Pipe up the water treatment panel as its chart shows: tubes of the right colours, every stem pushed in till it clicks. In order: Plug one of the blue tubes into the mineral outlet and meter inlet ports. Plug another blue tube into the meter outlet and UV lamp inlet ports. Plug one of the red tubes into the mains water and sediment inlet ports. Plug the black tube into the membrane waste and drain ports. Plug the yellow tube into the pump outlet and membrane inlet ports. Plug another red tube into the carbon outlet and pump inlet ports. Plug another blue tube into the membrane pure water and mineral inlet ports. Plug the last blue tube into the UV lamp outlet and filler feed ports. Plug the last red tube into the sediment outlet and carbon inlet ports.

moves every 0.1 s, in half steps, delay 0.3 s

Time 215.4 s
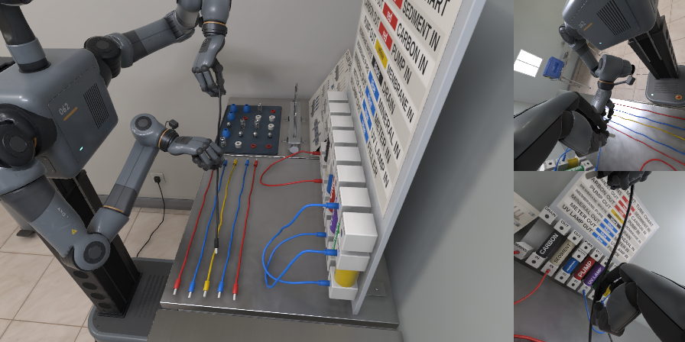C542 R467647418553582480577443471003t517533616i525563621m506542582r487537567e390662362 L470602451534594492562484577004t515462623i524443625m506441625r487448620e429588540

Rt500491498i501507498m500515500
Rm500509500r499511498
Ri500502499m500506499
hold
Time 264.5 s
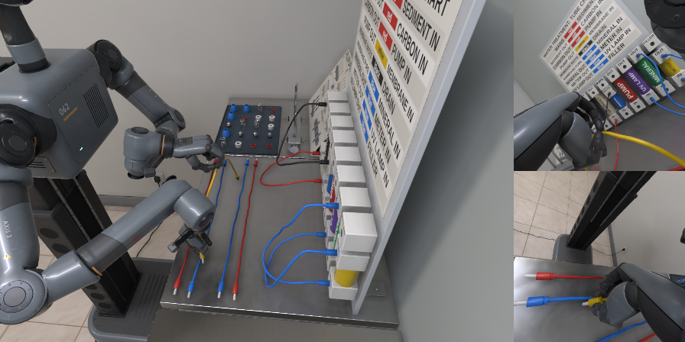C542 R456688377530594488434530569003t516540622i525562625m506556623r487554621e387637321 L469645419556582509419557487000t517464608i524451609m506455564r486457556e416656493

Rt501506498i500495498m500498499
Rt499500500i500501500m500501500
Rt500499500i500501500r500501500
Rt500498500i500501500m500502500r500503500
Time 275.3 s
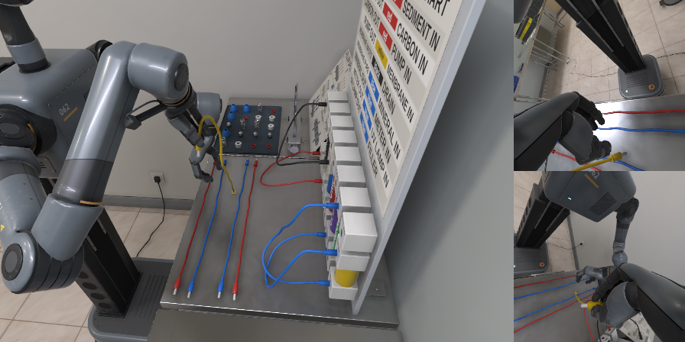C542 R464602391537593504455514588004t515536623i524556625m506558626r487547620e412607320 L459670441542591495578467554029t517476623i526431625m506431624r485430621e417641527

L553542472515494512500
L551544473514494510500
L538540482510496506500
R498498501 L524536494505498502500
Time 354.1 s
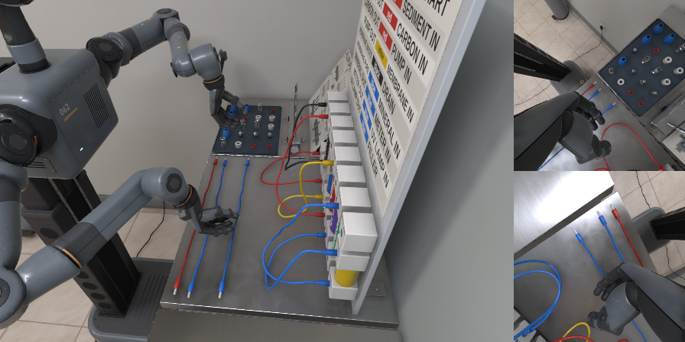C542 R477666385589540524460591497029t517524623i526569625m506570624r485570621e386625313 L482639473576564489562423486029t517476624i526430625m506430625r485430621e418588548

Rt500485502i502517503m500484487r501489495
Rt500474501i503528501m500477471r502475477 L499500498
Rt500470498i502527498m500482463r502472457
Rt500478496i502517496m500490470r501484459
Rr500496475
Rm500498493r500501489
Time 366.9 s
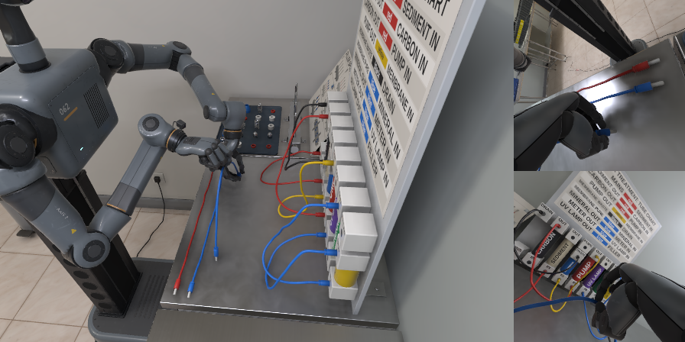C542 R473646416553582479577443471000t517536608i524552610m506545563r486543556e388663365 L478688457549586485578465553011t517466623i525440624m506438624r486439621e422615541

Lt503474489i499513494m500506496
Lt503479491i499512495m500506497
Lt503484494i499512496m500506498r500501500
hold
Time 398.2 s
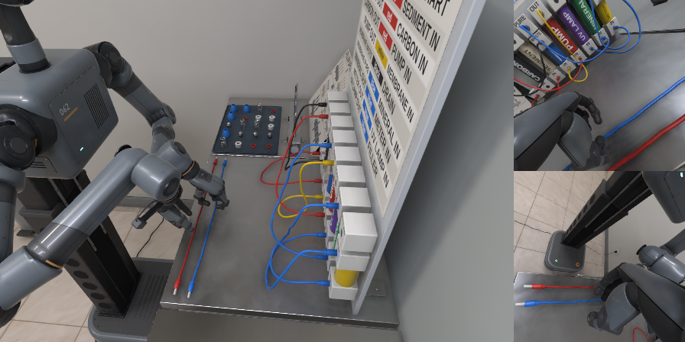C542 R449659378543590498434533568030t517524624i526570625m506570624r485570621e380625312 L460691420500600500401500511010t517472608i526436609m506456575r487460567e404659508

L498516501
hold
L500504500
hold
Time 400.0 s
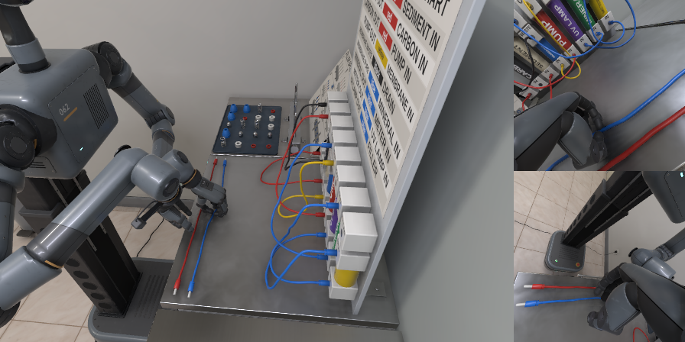C542 R449659378543590498435533568030t517524624i526570625m506570624r485570621e380625312 L460697419500600500401500512000t517464608i524447609m506456575r487460567e403660506

L498506501t502487493i499512492
Lm500500497r500500497
Lm500500497r500500497
Lt502488495m500500497r500500497
Lm500500497r500500497
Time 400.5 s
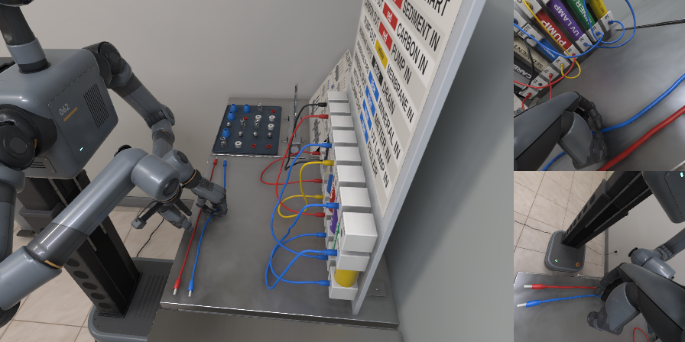C542 R449659378543590498434533568030t517524624i526570625m506570624r485570621e380625312 L460697419500600500401500512000t517463607i524449608m506456572r487460564e403660506

Lm500500497r500500497
L500506500m500500497
Lm500500497r500499498
Lm500500497
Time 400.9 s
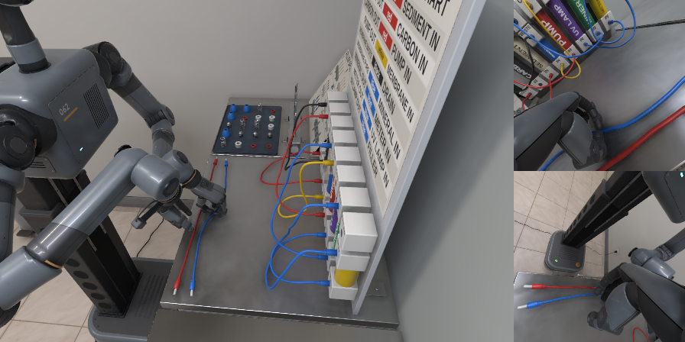C542 R449659378543590498434533568030t517524624i526570625m506570624r485570621e380625312 L460697419500600500401500512000t517463607i524449608m506456569r487460561e403660506

L500502500m500499498r500499499
L500494500r500499499
L501476502501498497500t502488494r500499499
L504454500501496493500i499511493r500499499
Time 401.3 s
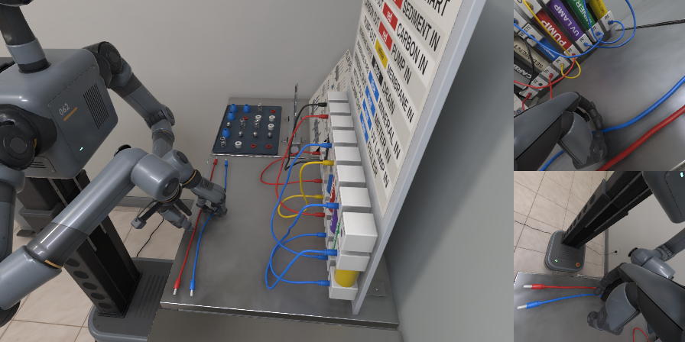C542 R449659378543590498434533568030t517524624i526570625m506570624r485570621e380625312 L460697419500600500401500512000t517463607i524449608m506456565r487459558e403660506

R499504503 L508438498501494484500e514494493
R499510507 L512426498500488475500e520494490
R500512509 L517420498501484468500e520496483
R502514508 L521416496502482465500e523496475
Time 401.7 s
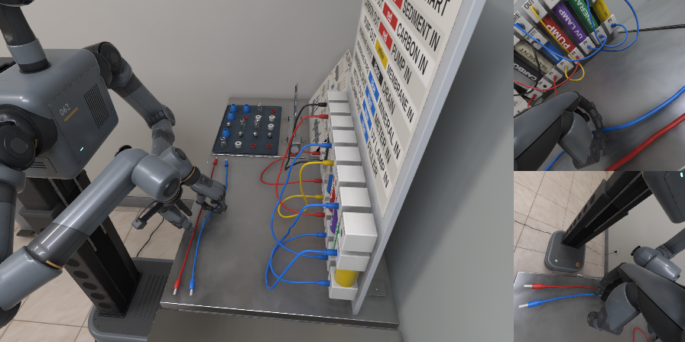C542 R449659378543590498434533568030t517524624i526570625m506570624r485570621e380625312 L461692419502600500401502510000t517463607i524449609m506455564r486458557e404660506

R503514510 L521416496501482463500e526494473
R501516511 L521418496501480463500e530492471
R500514509 L519422497501482468500
R500516509 L514428497501488472500e511498469
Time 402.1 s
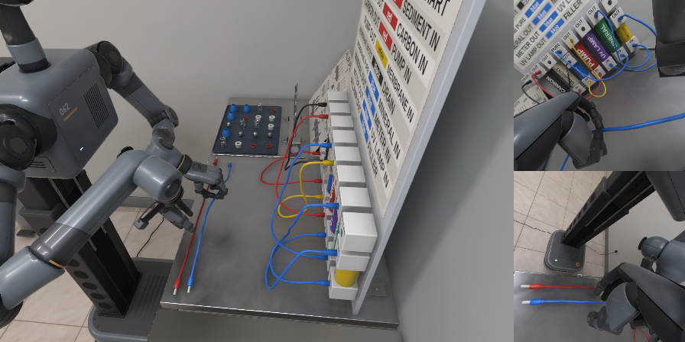C542 R449661379543590497435533568030t517524624i526570625m506570624r485570621e380626312 L465674419524597502403524499000t517463607i524449609m506455564r486457556e408659502

R503516510 L508438498501492477500e491508471
R501514511 L504450498502496483500e484512474
R500514509 L502458499502498487500e484512477
R502514508500502500500 L500466500502500490500e481512481
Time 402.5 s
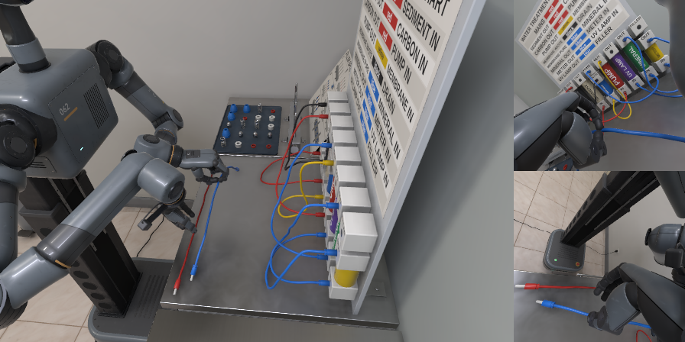C542 R449665381543590497435533568030t517524624i526570625m506570624r485570621e381628313 L470656418547588507413547487000t517463607i524449609m506455564r486457556e413658496

R501510506 L500476500e484508486
R500504504 L500486500501500497500e492504493
L500496500501500497500
L500500500
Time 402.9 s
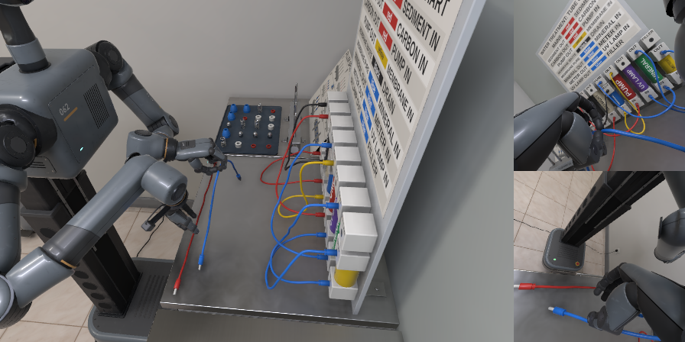C542 R450668383543590497435533568030t517524624i526570625m506570624r485570621e382630314 L470646418555583509418556486000t517463607i524449609m506455564r486457556e409660490

R500500500
hold
hold
hold
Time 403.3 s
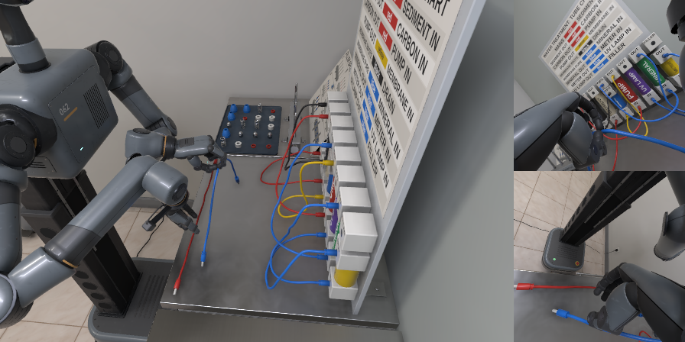C542 R450669384543590497435533569030t517524624i526570625m506570624r485570621e382630315 L470645418557582510419557486000t517463607i524449609m506455564r486457556e408661489

R501506497499500503500
R504518491498502505500
R514540479494504510500
R521558471490504514500
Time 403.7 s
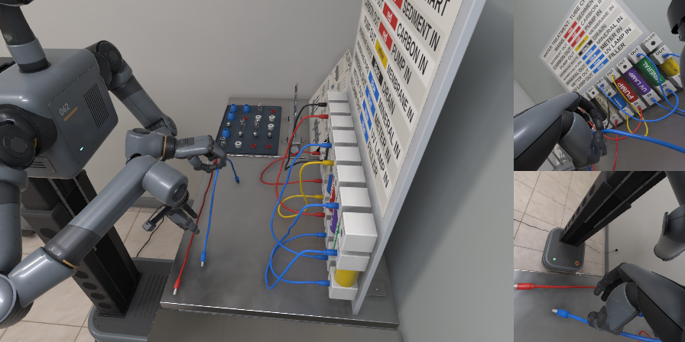C542 R450669384543590497435533569030t517524624i526570625m506570624r485570621e382630315 L470645418557582510419557486000t517463607i524449609m506455564r486457556e408661489

R522560473490504512500
R518552479493504508500
R514542488496502505500
R511534494
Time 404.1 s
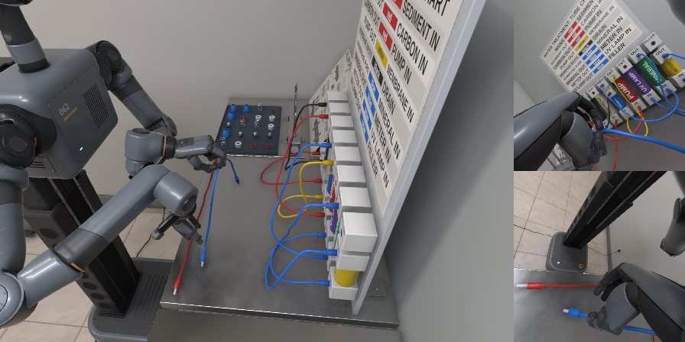C542 R452677380536593492434531569030t517524624i526570625m506570624r485570621e385632316 L470645418557582510419557486000t517463607i524449609m506455564r486457556e408661489

R508522498
R502512499
hold
R500500500
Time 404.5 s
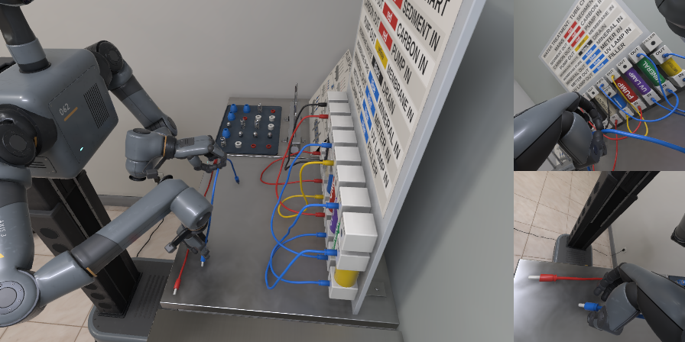C542 R456687376531594488434531569030t517524624i526570625m506570624r485570621e387634318 L470645418557582510419557486000t517463607i524449609m506455564r486457556e408661489

hold
hold
Rt500503500i500497500m500498501r500497500
Rt500508500i499491500m500493501r501491500
Rt500512500i499488500m500488500r501488500
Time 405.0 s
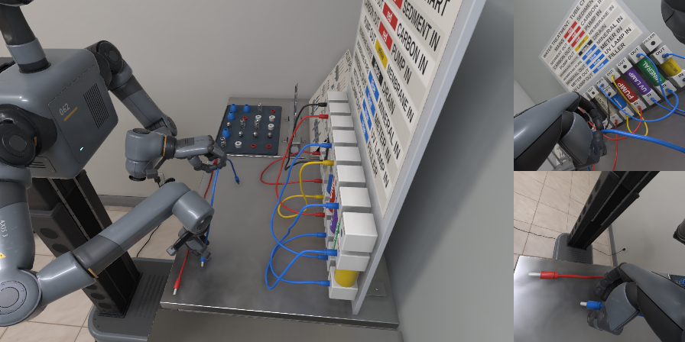C542 R456689376532594488434531569030t517524624i526570625m506570624r485570621e387634319 L470645418557582510419557486000t517463607i524449609m506455564r486457556e408661489

Rt500504499i500497499m500498499r500495500
Rt501514496i499492497m500496498r500496500
Rt503524491i499486495m500493497r500496500
Rt504529487i499482493m500490496
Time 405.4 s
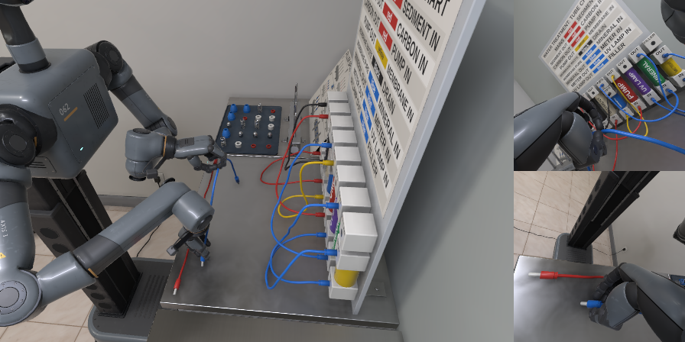C542 R456689376532594488434531569012t517533624i525561625m506561625r486560621e387634319 L470645418557582510419557486000t517463607i524449609m506455564r486457556e408661489

Rt504525488i498481492m500493497
Ri498480492m500494498
Rt504516493i499482493m500496499r500499500
Rt504513495i499484494m500497499
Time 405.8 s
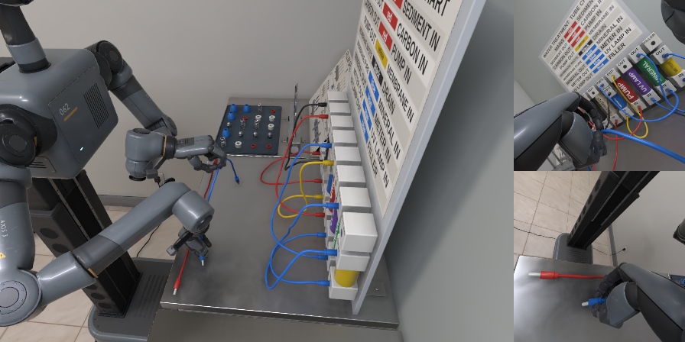C542 R456689376532594488434531569004t516539622i525561625m506558623r487557621e387634319 L470645418557582510419557486000t517463607i524449609m506455564r486457556e408661489

hold
Rt504512496m500498499
Ri499485494
Rt504511496i499486495m500499499
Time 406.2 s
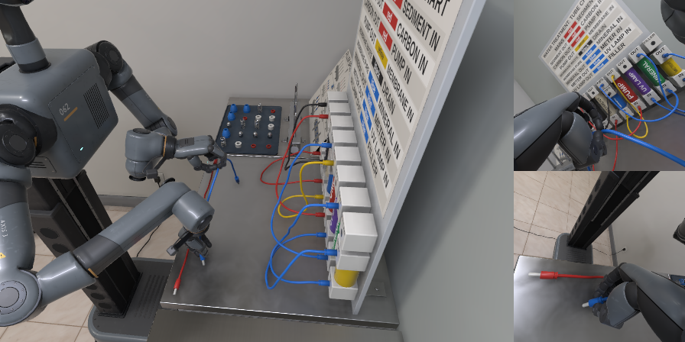C542 R456689376532594488434531569003t516540621i525561625m506557623r487555621e387634319 L470645418557582510419557487000t517463607i524449609m506455564r486457556e408661489

R500496500t504511496
R500490500t504510497i499487496
R500470500t503509497e502498499
R500444500
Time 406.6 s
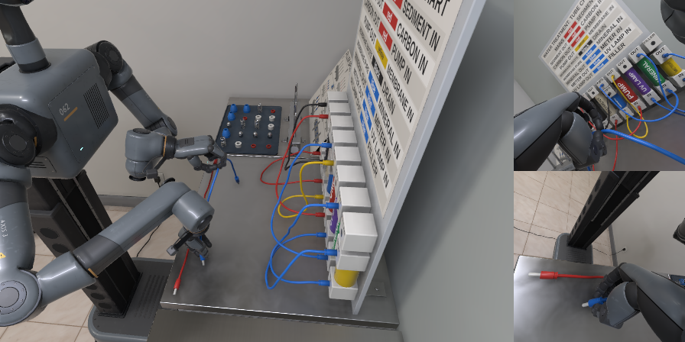C542 R456689376532594488434531569004t516539622i525561625m506557623r487555621e387634319 L470645418557582510419557487000t517463607i524449609m506455564r486457556e408661489

R503420505503502501500t503509497i499488495m500500501
R506402512506506499500t503511496i499487495
R508390520508508498500t504513496i499486495m500499500
R511384526509510500500t504515495i499485495m500498499
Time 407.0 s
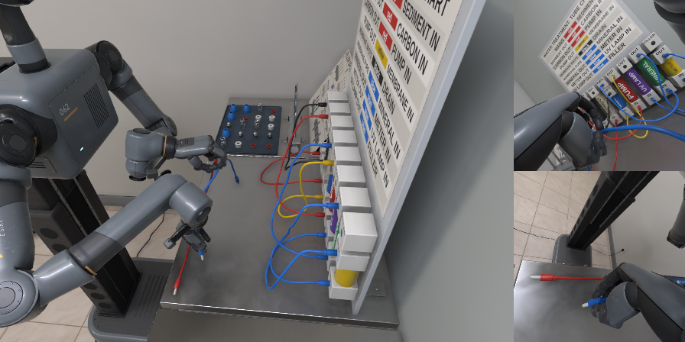C542 R456680376532594489434531569004t517538622i525561625m506557623r487555621e387633318 L470645418557582510419557486000t517463607i524449609m506455564r486457556e408661489

R514380527511512499500i499485494
R514380527512512498500t504515495i499483494m500497499r500498500
R512380528511512499500 L499500503
R512380528511512499500e547444500 L499498507
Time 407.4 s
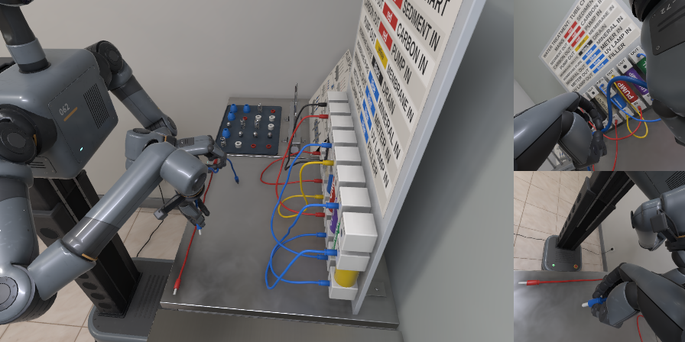C542 R458659380532594492439527574004t517538622i525561625m506557624r487555621e393628317 L470645418557582510419557486000t517463607i524449609m506455564r486457556e408661489

R515380528512512498500e545438499 L501498515
R514380527512512498500e545448508 L500498522
R511390526511510499500 L501498524
R510402524508510498500t503518493i499486495m500496498 L502498521
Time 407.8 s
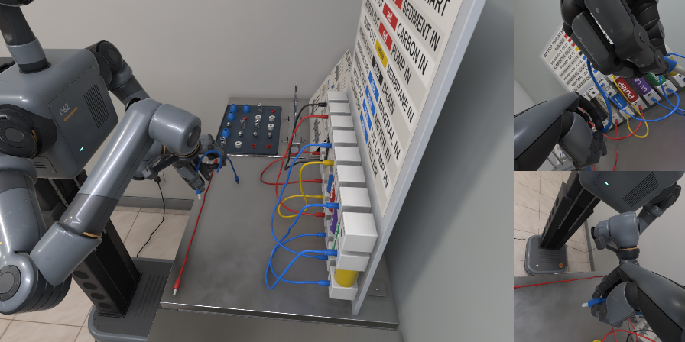C542 R461632386533594497446522581004t517538623i525560625m506556624r487553621e402619318 L470645419557582510419557486000t517463607i524449609m506455564r486457556e408661490

R508432516508508498500 L500500513t502487494i499511493
R505460506t503518493r500494497 L501508506
R502478499 L502512504
hold
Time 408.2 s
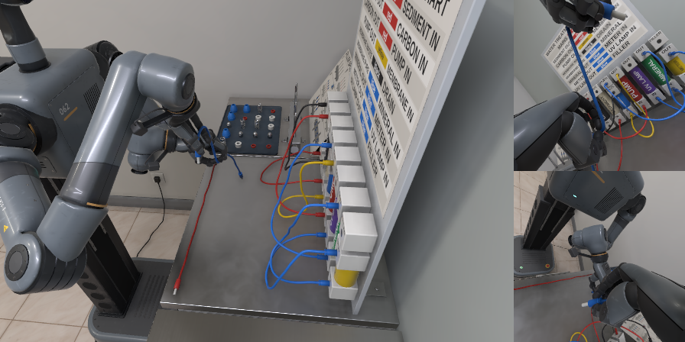C542 R463606393534594501454516587004t516538622i525560625m506557624r487557623e412609320 L471643424557582509420558486000t517463608i524449607m506455564r486457556e407661494

hold
hold
Rr500494498
Lt502488494i499510496
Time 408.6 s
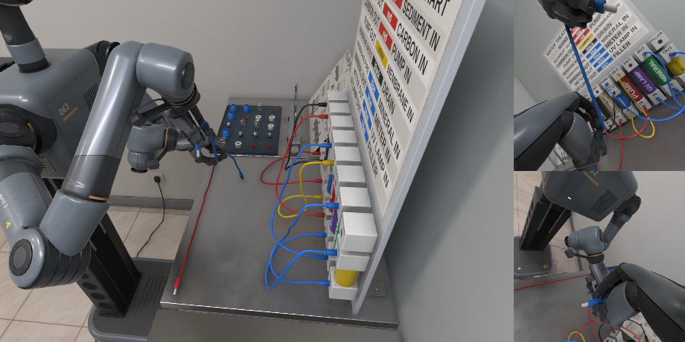C542 R464604393534594501454516588004t515539622i525560625m506557624r487557622e414607322 L471643424557582509419558486000t517463608i524449607m506455564r486457556e407661494

L501514502503500501500t501495503i500501507m500502508r500501502
Lt499511513i502478518m500497532r501506520
Lt499534516i503459518m500470554r500488553
L502506504t499547509i504455507m500446548r496447560
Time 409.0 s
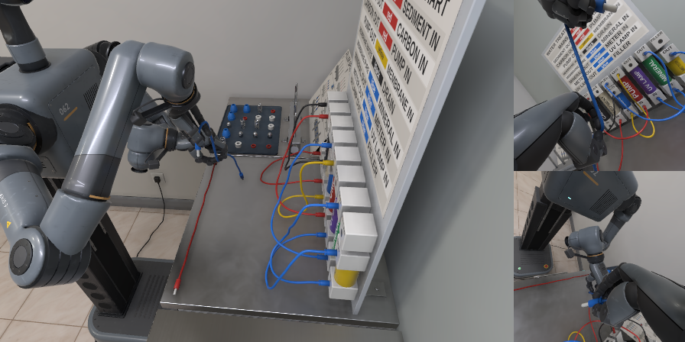C542 R464604393534594501454516587004t515539622i525560625m506557624r487557622e414607322 L471643424557582508419558486000t517463608i524448608m506455564r486457556e407661494

R500502500504500498500 Lt501534501i503470497m500444525r495432539
Lt501518497i501485496r496455511
Lt500508498i501495499m500484500r498483499
Li500500501r499491498
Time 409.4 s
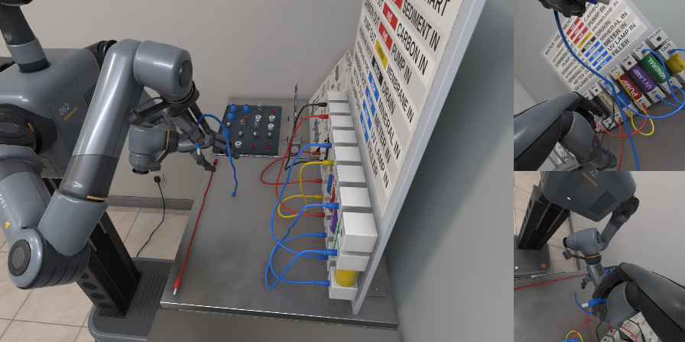C542 R464602393535594502455515588004t515539622i525560625m506557624r487552620e414607321 L471644425557582509419557486074t516501625i528404626m506418623r485429620e407661495

Li500499500
hold
Lt500499501i500503501m500501500r500501500
L499500503501502502500t500494502i499510501m500507500r501508500
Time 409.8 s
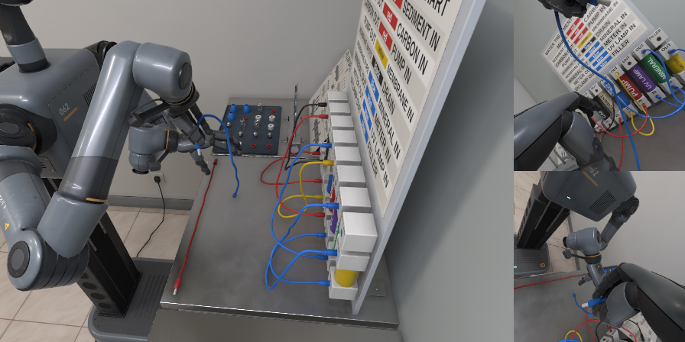C542 R464603393535593503455514588004t515539622i525560625m506557624r487551620e414607321 L471644425557582509419557487096t517513622i529395624m506393625r482395621e407661495

L501500506500502504500t500489502i499511501m500512500r501513500
L508504523501506515500t500489501i499511500m500512500r501512500
L512508545503514528500t500488500i499511500m500512500r501513500
L520510569506520542500t500490500i499511500m500512500r501513500
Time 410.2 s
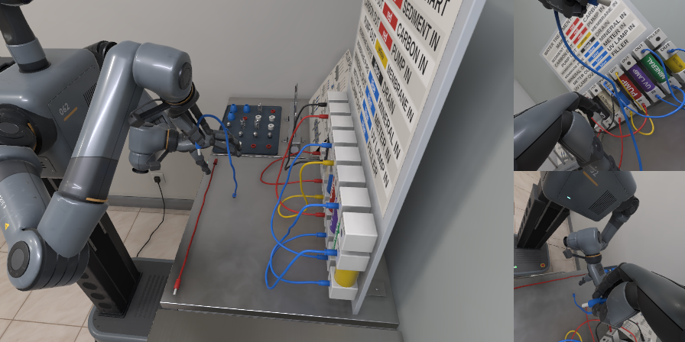C542 R464603393536593503455514588004t515539622i525560625m506557624r487551620e414607321 L471644425556582509419557488093t517510623i528402625m506397625r483399621e407661495

L526512585507524553500t500489500i499511500m500512500r501512500e495494539
L525514586507530553500t500488500i499511500m500512500r501512500e503490537
L521514579509534547500t500490500i499512500m500512500r501512500
R499498498 L514514558512542532500t500490500i499506500m500511500r500505500
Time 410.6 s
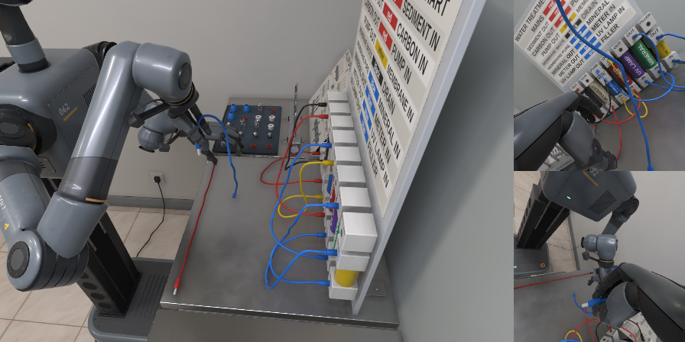C542 R464603393536593503455514588004t515539622i525560625m506557624r487551620e414607321 L474647437534594507406534499063t517495624i527416625m506414625r484416621e404661501

L508516537513552516500t500491500i500505500m500505500r500505500
R498498496 L500516522514558506500t500500499i500503500
L498516517513560500500t500495499i499506499m500503499r500502500
R499498498 L497516515512562496500t500497500i500501500m500502500
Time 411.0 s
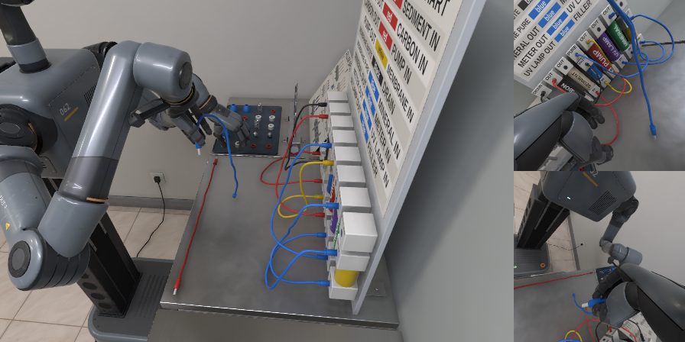C542 R464603393535593503455514588004t515539622i525560625m506557624r487551620e414607321 L477651452507599509405504529037t517482624i526428625m506428625r485428621e405658509

L498518513512564496500t500495499i500502499m500502499
R501498497502500499500 L498518513513564495500t500499500i500498500m500499500
L498518514512562496500m500499500
R499498498 L496518513512562496500
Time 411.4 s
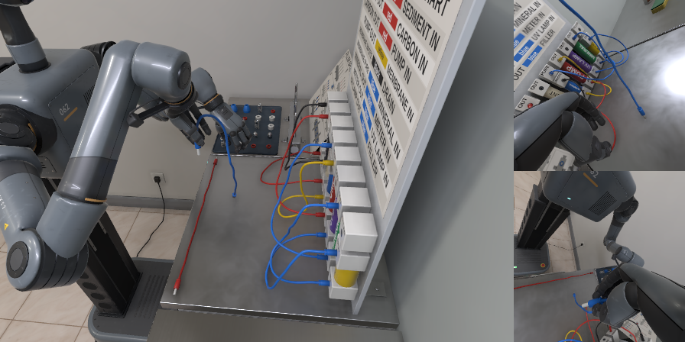C542 R464602392536593503455514588004t515539622i525560625m506557624r487551620e413607321 L477654456514598515428499570029t517477623i525432625m506431624r485430621e402655519

R499498498 L494518510512562496500
R499498498 L487518500512562496500
R499498498501500497500 L480518488512562496500e514484510
L471520475513562495500e520488503
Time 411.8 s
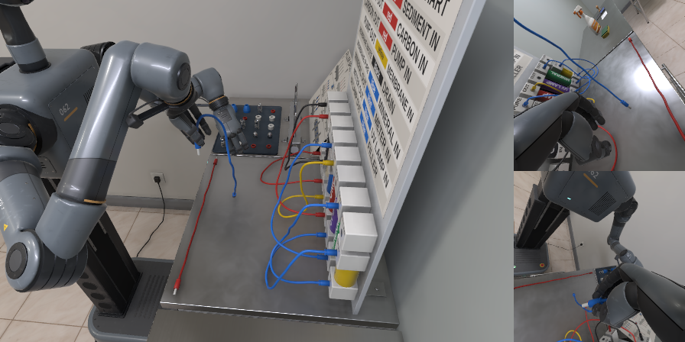C542 R464602392536593504455514588004t515539622i525560625m506557624r487551620e413607321 L477658458525596516469493595029t517476623i526431625m506430624r485430621e402650528

Rt504517494r500499500 L464520465514564497500e524488499
R501500497t503512497i499489497m500497499 L459520460512564498500
R501500497 L459520460512562496500
Rt503512496i499488496 L460520462512562496500
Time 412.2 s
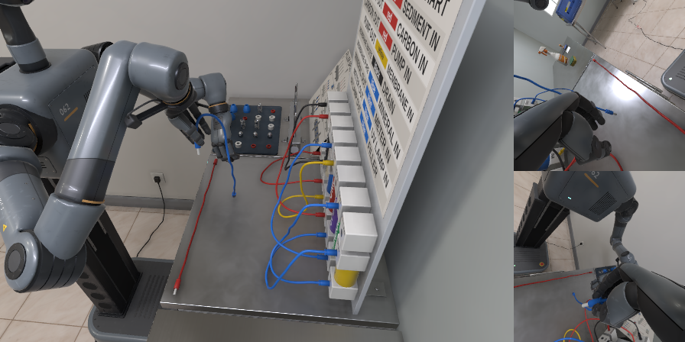C542 R464602392537593504455514588004t515539622i525560625m506557624r487551620e413608320 L472663454535593511516483597029t517476623i526431625m506430624r485430621e405646531

Rt503513495i499487496m500496498 L460518462512562498500
L465516467512556498500
L472514472510546497500
L484510481504528500500
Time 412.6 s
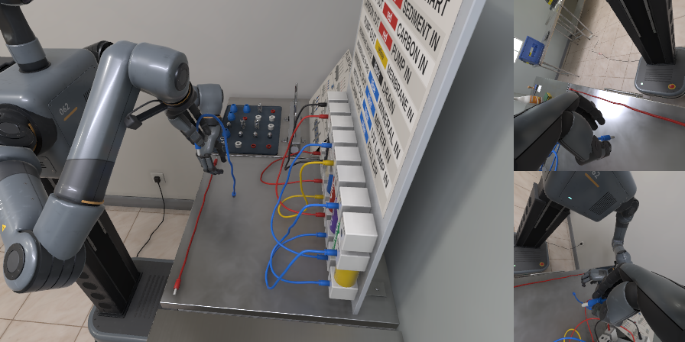C542 R464602391537593504455514588004t515538623i525561626m506557624r487551620e412607320 L463667445541591501558473577029t517476623i526431625m506430624r485430621e411643530

L491504491503514501500
hold
hold
hold
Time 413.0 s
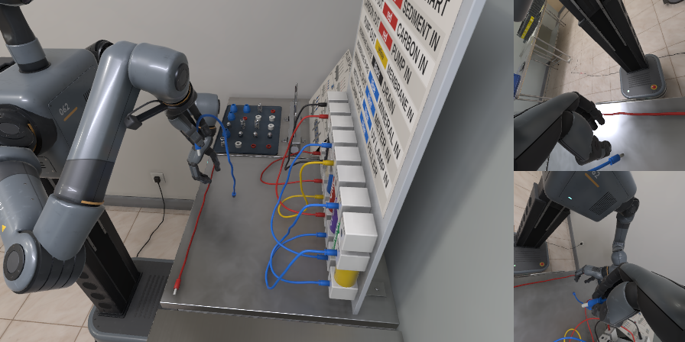C542 R464602391537593504455514588004t515538623i525560626m506557624r487551620e412607320 L458670439542591495577468554029t517476623i526431625m506430624r485430621e417641526

hold
hold
L505504497498500501500
L513508495497498504500
L533520490497494508500
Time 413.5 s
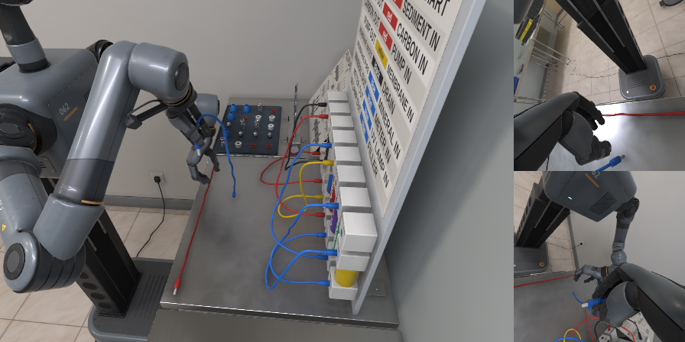C542 R464602391537593504455514588004t515538623i525560626m506557624r487551620e412607320 L458670439542591495578467553029t517476623i526431625m506430624r485430621e418641526

L552532482495492512500
L559540478493492513500
L559540478493492513500
L544538486496494509500
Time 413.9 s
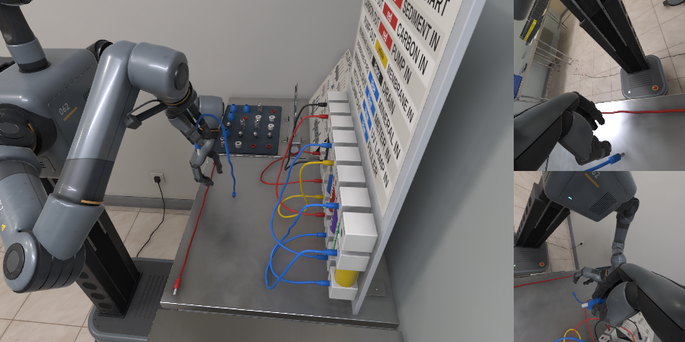C542 R464602392537593504455514588004t515538623i525560626m506557624r487551620e412607320 L460671438540592494578470555029t517476623i526431625m506430624r485430621e419642524

L528536492497496504500
L516532496
L510526497
L505518497500500500500
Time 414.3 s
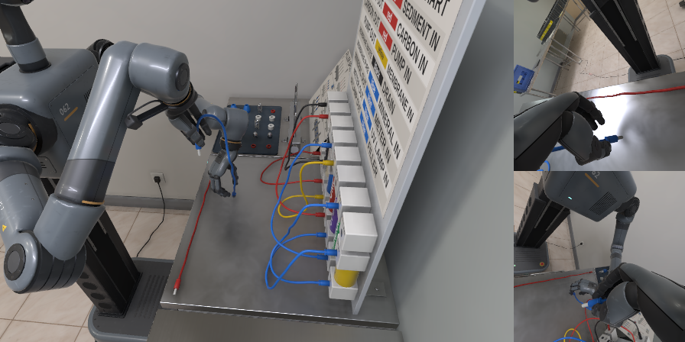C542 R464602391537593504455514588004t515538623i525560626m506557624r487551620e412607320 L473681434530595492577481561029t517476623i526431625m506430624r485430621e424643516

L502510499
hold
hold
hold
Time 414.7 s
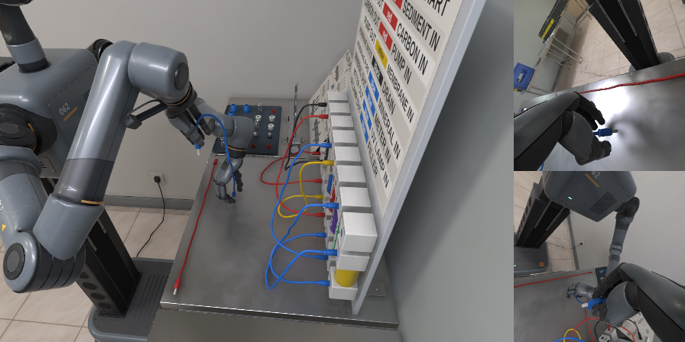C542 R464602391537593504455514588004t515538623i525560626m506557624r487551620e412607320 L476687433529595492577481561029t517476623i526431625m506430624r485430621e424644514

Lt500495500i500505500m500505500r500505500
Lt500490500i499511500m500511500r501511500
Lt500489500i499511500m500512500r501511500
Lt500498500i500502500m500501500r500505500
Lt501488497i499507498m500502499r500505500
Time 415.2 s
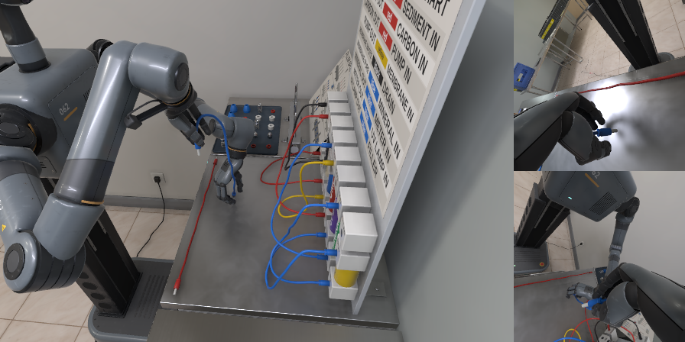C542 R464602391537593504455514588004t515538623i525560626m506557624r487551620e412607320 L476687433529595492577481561027t517475623i525432625m506431624r485431621e424644514

Lt503477491i499513494m500505497
Lt504471487i499518492m500509496r500504500
L500500500i498519492
Li499518493
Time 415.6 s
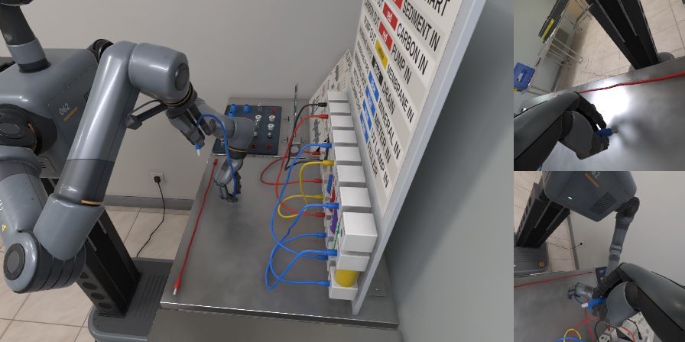C542 R464602391537593504455514588004t515538623i525560626m506557624r487551620e412607320 L476687433529595492577481561010t517466623i525440625m506439624r486441621e424644514

L500500500t505476489m500507498
Lt505476489i498519493r500501500
Lt504482493i499516494m500506498
Lt504486495i499514495m500505498r500502500
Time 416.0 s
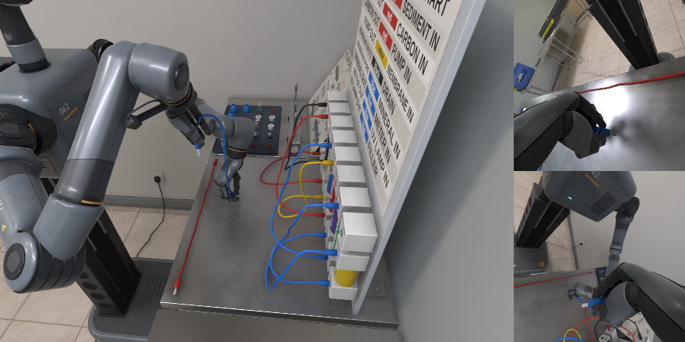C542 R464602391537593504455514588004t515538623i525560626m506557624r487551620e412607320 L476688433529595492577481561003t515461621i525440625m506442623r487445621e424644514

Lt503487496i499514496
Lt503488496i499513496m500504499
Lt503488496
Lt503489497i499511497r500501500
